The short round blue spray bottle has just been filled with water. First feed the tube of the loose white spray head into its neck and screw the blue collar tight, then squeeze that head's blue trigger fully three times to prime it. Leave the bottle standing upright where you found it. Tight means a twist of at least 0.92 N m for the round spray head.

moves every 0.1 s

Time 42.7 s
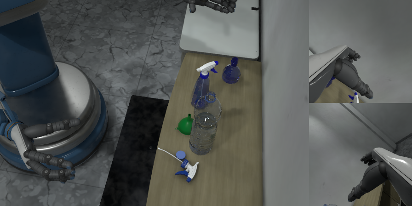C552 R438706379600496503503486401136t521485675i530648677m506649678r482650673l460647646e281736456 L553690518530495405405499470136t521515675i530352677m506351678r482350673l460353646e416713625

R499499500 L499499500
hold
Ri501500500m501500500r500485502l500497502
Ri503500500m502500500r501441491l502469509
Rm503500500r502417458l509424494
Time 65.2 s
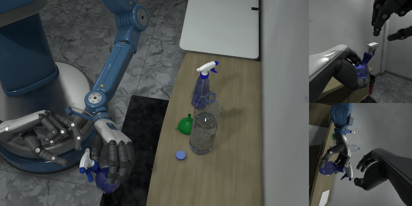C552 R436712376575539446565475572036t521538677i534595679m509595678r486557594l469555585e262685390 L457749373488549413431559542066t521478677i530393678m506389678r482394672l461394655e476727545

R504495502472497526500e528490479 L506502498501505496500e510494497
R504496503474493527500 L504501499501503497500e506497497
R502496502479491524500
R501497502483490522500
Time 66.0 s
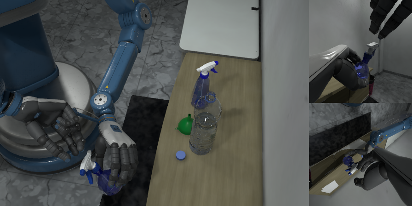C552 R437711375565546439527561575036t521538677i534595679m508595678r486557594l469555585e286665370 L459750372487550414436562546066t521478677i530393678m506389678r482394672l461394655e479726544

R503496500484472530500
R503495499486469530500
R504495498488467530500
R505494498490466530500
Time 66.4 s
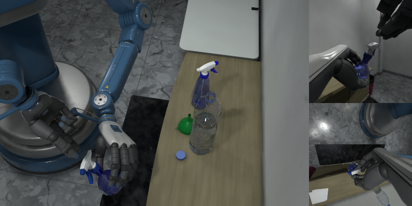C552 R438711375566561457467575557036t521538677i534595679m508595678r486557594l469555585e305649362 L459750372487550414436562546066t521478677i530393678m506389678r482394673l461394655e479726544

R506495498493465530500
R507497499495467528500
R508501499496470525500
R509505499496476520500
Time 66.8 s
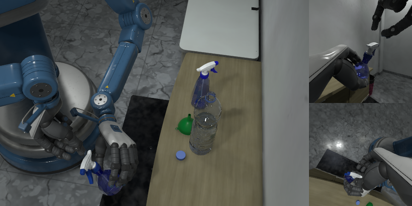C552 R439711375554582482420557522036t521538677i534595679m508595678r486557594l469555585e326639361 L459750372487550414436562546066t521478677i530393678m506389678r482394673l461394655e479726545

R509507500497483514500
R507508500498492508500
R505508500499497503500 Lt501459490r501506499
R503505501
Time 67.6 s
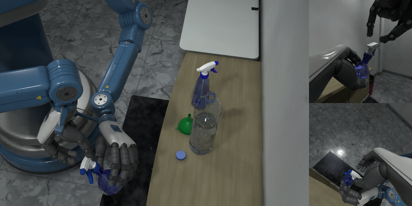C552 R442716375544589488411545506036t521538677i534595679m508595678r486557594l469555585e338637363 L459750372487550414436562546066t521478677i530393678m506389678r482394673l461394655e479726545

hold
L499498500
R498499500 L498497499
hold
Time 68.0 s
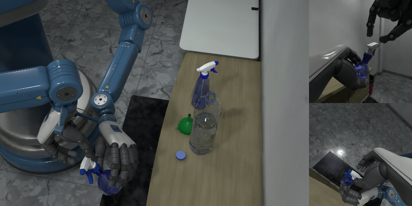C552 R442716375544589488411545506036t521538677i534595679m508595678r486557594l469555585e337637363 L459750372487550414436562546066t521478677i530393678m506389678r482394673l461394655e479726544

hold
hold
R501501500500500501500t500504500i500496500m500496500
R503505499t500508499i499495499m500496499r500500499l501500499
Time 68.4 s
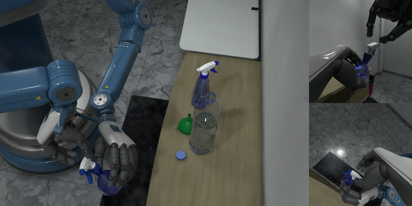C552 R442716375544589488411544506034t521539677i534594679m508594678r486557594l469555585e338638363 L458750372487550414436562546066t521478677i530393678m506389678r482394673l461394655e479726544

R505509499500500501500t500502500i500497500m500498500
R506512499t500502500i500496500m500497500
R505510500t500503500i500495500m500495500
R503508500i500494500m500494500r500500501
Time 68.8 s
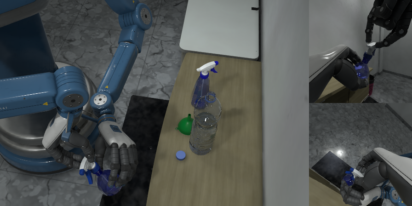C552 R444721374542590488410543506023t522544677i534588678m508589678r486557593l470555584e341640364 L458750371487550414436562546066t521478677i530393678m506389678r482394673l461394655e479726544

R501503500t500504500i500494500m500495500
R500501500500502500500t500504500i500500499m500495500
R500499501504509499500t500504500m500494499
R499499501509519497500t500504500i500502500m501500500 L499499501
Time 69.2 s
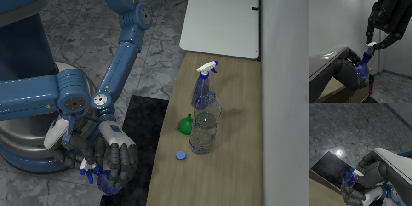C552 R445722374542590488411543512015t522548677i534585678m509584679r486557594l470555584e341641364 L459750372486550414436561546066t521478677i530393678m506389678r482394673l461394655e479726544

R498500500515532495500t500505499i499498500m500496499r500500499
R497501501520541494500t502519494i498490498m499489495r500501496l500501497e479522499
R498501501522545493500t505532487i497484494m498481491r500500496l501500496
R498500501523546493500t506535485i498485494m499478489r500500496l501501496
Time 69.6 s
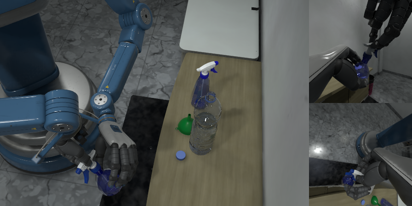C552 R444722374542590487436540566011t521551676i533582677m508585679r486557591l470556582e333649364 L459750372486550415436561546066t521478677i530392678m506389679r482394673l461394655e479726544

R498500502523546493500t505535485i498484494m499478489r500500496l501501496e461527501
R498500502523546492500r500500496
R499499502523546492500r500501496l500501497
R499499502523546492500r500501496l500501497e449525506
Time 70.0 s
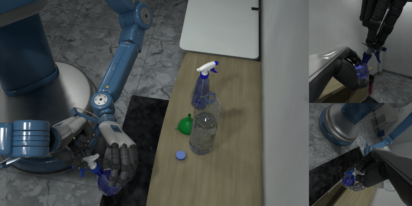C552 R444723375540591487497515599010t521552676i534582677m509584678r486557586l470557577e316660365 L459750372486550415436561546066t522478677i530392678m506389679r482394673l461394655e479726544

R500499502522547491500
R500499502521546491500r499501496l500501497 L499498501499500499500
R500498502519540492500
R501498501516534493500e465509508
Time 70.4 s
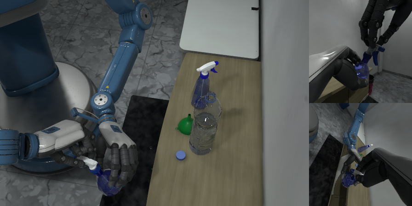C552 R444723376540591488557485581010t522552676i534581677m509584678r486558581l469559573e297667368 L458750371486550415436561546066t522478677i530392678m505389679r482395673l461394655e479726544

R501499501514531493500t505534485r500502498l500501499
R501499501512528494500
R501499501511525495500e482512509
R501498502510523495500e486525514
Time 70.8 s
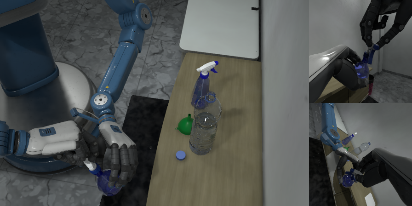C552 R444723376541590489583468547010t522551676i534581677m509584678r486560580l469560572e287669371 L458750371486550415436561546066t522477677i530392679m505389679r482395673l461394655e479726544

R501499502509522495500e488538521
R501499501509523496500
R501499501510524496500e495542525 Lt499460490
R502499501510524496500
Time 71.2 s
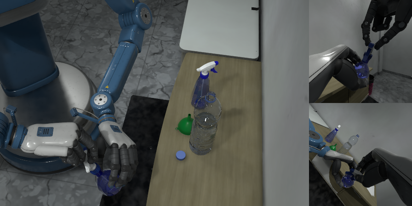C552 R445723377542590489590459512010t522551676i534581677m509583678r486560580l469560572e283684380 L458750371486550415436561546066t522478677i530392679m505389679r482395673l461394655e479726544

R502499501510525497500
R502498500511528497500
R502499500512532496500
R502499500513534496500
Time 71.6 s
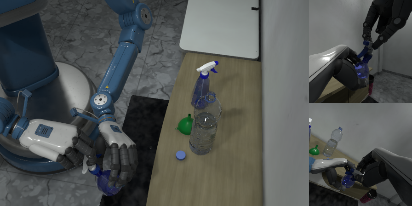C552 R446722377543590490584456469010t522551676i534582677m509583678r486560580l469560572e286705395 L458750371486550415436561546066t522478677i530392679m505389679r482395673l461394655e479726544

R502499500515537496500
R502499499516538497500
R501500500510528498500
L500498501499500500500
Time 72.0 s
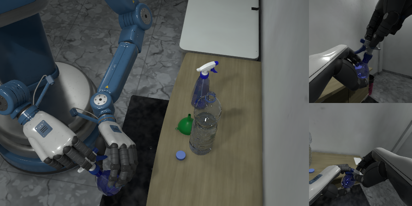C552 R446722376544589490556464425010t523551676i534582677m509583678r486560580l469560572e300725416 L458750371486550415436561546066t522478677i530392679m506389679r482395673l461394655e479726544

R500500500499503502500 L500498501
R500499500
hold
Rt503530489i497486495m499482492r499501500
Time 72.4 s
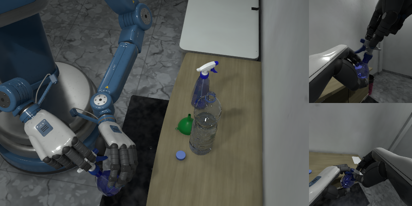C552 R446722376543589489554464424010t523551676i534582677m509583678r486560580l469560572e301725417 L458750371486550415436561547066t522478677i530392679m506389679r482394673l461394655e479726544

R500499501498498501500t501513496i499494498m500492497r500501500
R499498501497497501500t500499500i501500500m500500499r501500500
R497494502497496501500i500501500m500501500r500499500 Lt499460490
R496490503498495501500
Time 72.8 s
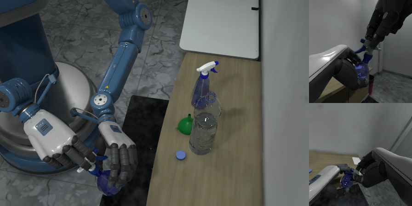C552 R446721376543589487557462427014t523548676i534583678m509584678r487560580l469560572e300724415 L458750371486550415436561546066t521478677i530392679m506389679r482394673l461394655e479726544

R495486503497493501500t499501499i499501500m500502500
R494485503496491502500t499499500i500502500m500503500
R495488503492482503500t500494500i500506500m500506500r500499502l500499502
R497492503487471504500t499490500i500510500m500508499r500499505l501497504
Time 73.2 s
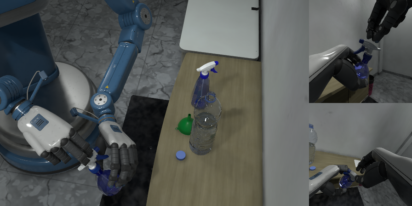C552 R444716377542590487568459439018t522547676i533586677m509588678r486559580l469559573e294718408 L458750372486550414436561546066t520478677i530393678m506389679r482394673l461394655e479726544

R498495502484465505500t499492500i500508500r500499505l501497508
R499497501485465505500m500504500r500499509l500499505
R499498501486466504500l500499503
R499498500488468503500r500499506l501500502
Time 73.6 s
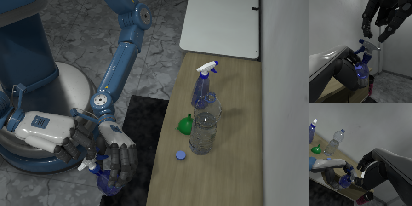C552 R444716377540590486590458489033t521539676i533594678m509594678r486557590l469556580e284697388 L458750371486550414436562546066t520478677i530393678m506389679r482394673l461394655e479726544

R499498500489471503500r500500503l501500502
R499498500490473503500l501500502
R500498501490474503500r500500501l500500503
R500498500489473503500
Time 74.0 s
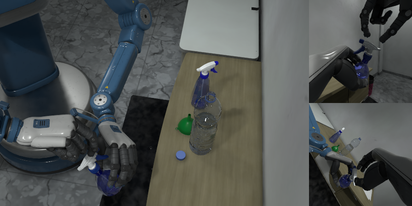C552 R443716377541590486588465531034t521539676i533594678m509594678r486557593l470556583e284679377 L458750371486550414436562546066t520478677i530393678m506389679r482394673l461394655e479726544

R500499501489472504500l500499502
R500498501489472504500
R501498503489472504500 Lt502460491r501507498
R501498502486467505500
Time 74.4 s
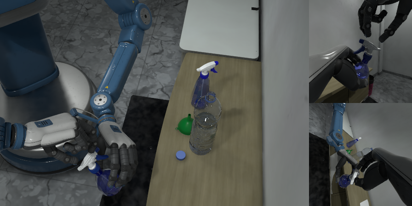C552 R443716377542590486570478568034t521539676i533594678m509594678r486557594l470555585e291673372 L458750371486550414436562546066t520478677i530393678m506389679r482394673l461394655e479726544

R501499502482461506500e543486488
R501498502480456507500 Lm500514497r500506499
R501498502478452508500
R501498503476450509500
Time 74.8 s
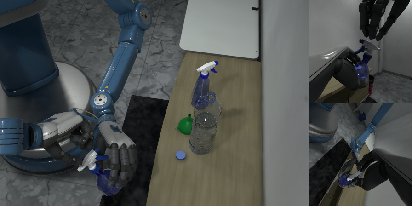C552 R443716377544589486517507598034t521539676i533594678m509594678r486557594l470555585e308667367 L458750371486550414436562546066t521478677i530393678m505389679r482395672l461394655e479726544

R500498502476450510500e559471493
R500498502478453509500
R501498501481460508500
R502502502485471507500t500502501i500499501m500497500
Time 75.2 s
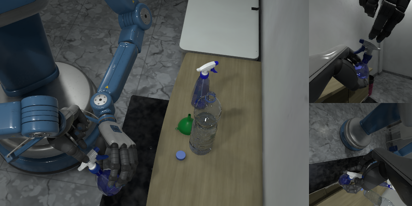C552 R443716377544589487452535581034t521539676i533594678m509594678r486557594l470555585e327657365 L458750371486550414436562546066t521478677i530393678m505389679r482395672l461394655e479726544

R504507500491484505500t500503501i500497501m500496500e524489501
R506512499496493503500t500504500i500496500m500495500
R506513499t500506500i500494500m500495500
R504510500t500505500i500494500m500495500
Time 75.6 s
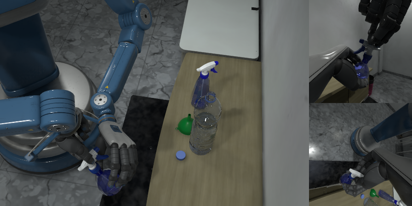C552 R446720377542590487439539569024t522544677i534590678m509589678r486557594l470555585e333655365 L458750371486550414436562546066t521478677i530393678m505389679r482395672l461394655e479726544

R503506500t500504500i500494500m500495500
R501502500502504499500t500505500i500494500m500495500
R500500500506513498500t500505500i500499500m500499500
R500499499511525496500t500505500m500501500
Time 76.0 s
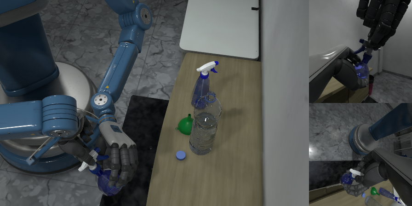C552 R447722376542590487445536575014t521549677i534584679m509585679r486557594l470555585e333657366 L459750371486550414436561546066t521478677i530392678m505389679r482395672l461394655e479726544

R501499499517536495500t501511497i499492498m499492497r500500499l501501499
R500498497521544493500t503523491i498485495m499483493r500500496l501501496e462524503
R499499497522547492500t505536484i497480492m498476489
R498499497522547491500m498479490r500500496l501501496
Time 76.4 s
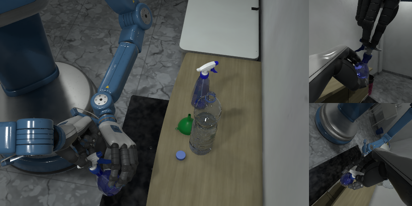C552 R447722376540591486501515599010t521551676i534580678m509584678r486557590l470556581e319666367 L458750371486550415436561546066t521478677i530392678m505389679r482395672l461394655e479726544

R498499497522547491500t505537484m499479490r500500496l501501496
R498499497521545491500r500500496e449522511
R498499498519541492500r500501496l500501497
R498499498517537492500r499501496l500501497
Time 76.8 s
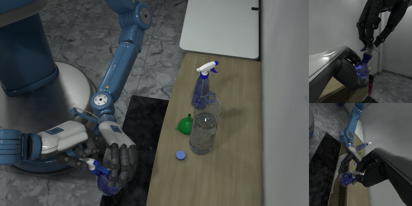C552 R447722374540591487561484578010t521551676i535580677m511584678r487557585l470557577e299674371 L458750371486550415436561546066t521478677i530392678m505389679r482395672l461394655e479726544

R498499499515533493500
R498500500513529494500r499501497l500501497e474517513
R498500501511527494500e480524517
R498500501511526495500t505537484i495483494m497479490r500502498l500501498
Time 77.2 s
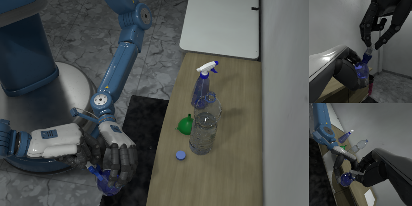C552 R446723374541591488586467539010t521551676i535580677m511584678r486558581l469559574e288681377 L458750371486550415436561546066t521478677i530392678m505389679r482395672l461394655e479726544

R498499501511526495500e488530521
R499500501511527495500i496483493r500502498
R499500501510527496500
R499500501511528496500
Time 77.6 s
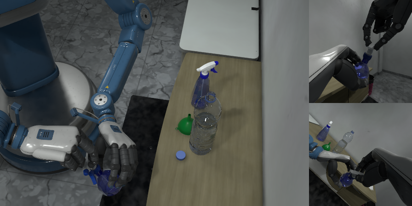C552 R445723374541590488591458499010t521551676i534580678m509584678r486560580l469560573e284695386 L458750371486550415436561546066t521478677i530392678m505389679r482395672l461394655e479726544

R499500501513531495500
R498501501514534495500
R498501501514537496500
R499501502515538496500 Lt500460490m501514496
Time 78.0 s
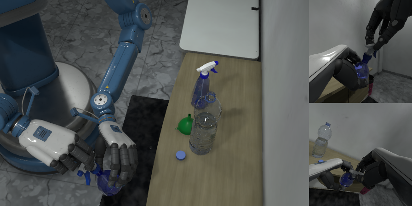C552 R445723374543590489576458450010t521551676i534580678m509584678r486560579l469560572e291717407 L458750371486550415436561546066t521478677i530392678m505389679r482395672l461394655e479726544

R499500502513534497500
R499500502506520499500
hold
hold
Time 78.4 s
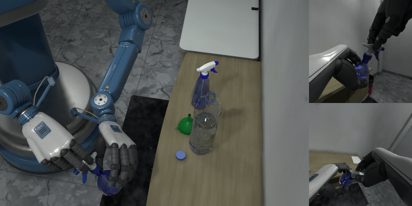C552 R445723375543590488555464425010t521551676i534580678m509584678r486560579l469560572e302728422 L458750371486550414436561546066t521478677i530393678m505389678r482395672l461394655e479726544

R500499500
R500498500499499501500t504523492i498489496m499487494
R499498500498496501500t501504499i500498499m500498499
R498496500496494501500t500499500i500501500m500501500
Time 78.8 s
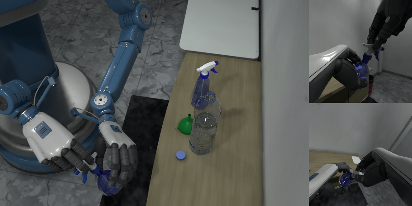C552 R445723374542590487557463427011t522550677i534581678m510584679r486560579l469560572e301727420 L458750371486550414436561546066t521478677i530393678m505389678r482395672l461394655e479726544

R496492501496493501500
R494487503496491501500t499500500i499500500m500501500
R493484503495490501500i500501500m500501500
R494485503493486502500t500497500i500504500m500504500
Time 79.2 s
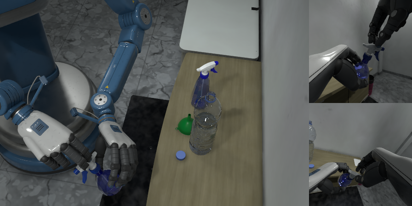C552 R443719375541590486566460437014t521549677i534582678m510586679r486560579l469560572e296723414 L458750372486550414436561546066t521478677i530393678m505390678r482395672l461394655e479726544

R496490502489475503500t500493500i500508500m500507500r500497504l500500503
R497494501486467504500t500491500i500510500m500509500r500497509l501497507
R498496499486466504500m499505500r500498509l500498505
R499497500487467503500m499502499r500500504l501498507
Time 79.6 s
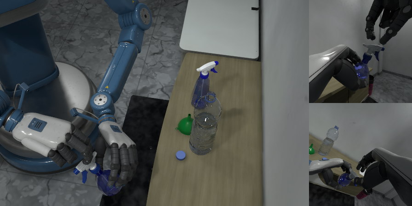C552 R442717375541590485587457477033t521540677i534593678m509595679r486557588l469557578e285705396 L458750371486550414436562546066t521478677i530393678m505390678r482395672l461394655e479726544

R499498500488468503500r500500503l501498505
R498497500488470503500r500500503
R498497499489472503500r500500503l500500502
R499498500490473503500r500500503
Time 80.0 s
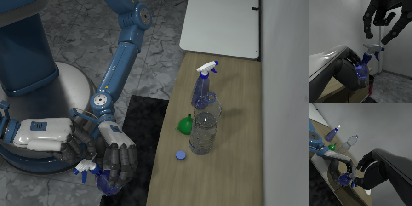C552 R442717375541590485590463524034t521539677i534594678m509595678r486557591l470555584e282684380 L458750371486550414436562546066t521478677i530393678m505390678r482395672l461394655e479726544

R499498500490473504500
R500498501489472504500
R501497501488470504500
R501498502487469504500
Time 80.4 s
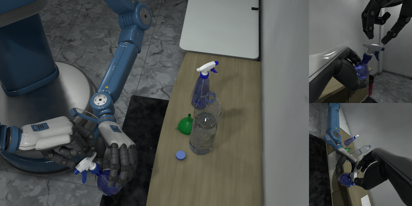C552 R441717375542590486574475563034t521539677i534594678m509595678r486557593l469556584e288676374 L458750371486550414436562546066t521478677i530393678m505390678r482395672l461394655e479726544

R500498502485464506500
R500499502481458507500
R501497501478453508500
R501498502477450509500
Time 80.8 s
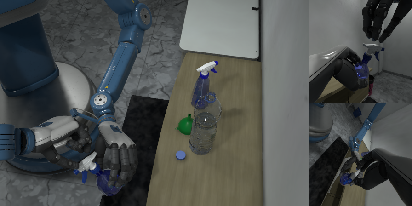C552 R441717375544589486526502596034t521539677i534594678m509595678r486557593l469556584e304672369 L458750371486550414436562546066t521478677i530393678m505390678r482395672l461394655e479726544

R502497502476450510500e561470489
R501498501476450510500
R500498501478454509500
R500498501481461508500
